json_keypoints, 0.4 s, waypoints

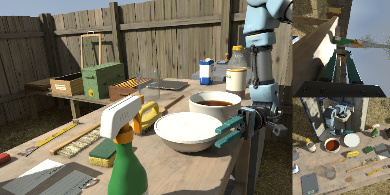R 415 -330 65, 90 43 0, -1 1 100, 26. Camera 687 107 328, -19 -94 -29, -97 22 -7
{"arm": {"points": [306.4, -382.4, 64.2, 414.7, -330.5, 41.3, 414.4, -330.2, 87.8]}}

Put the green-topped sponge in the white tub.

{"arm": {"points": [322.0, -382.7, 125.2, 419.2, -322.1, 64.9, 433.0, -326.5, 160.8]}}
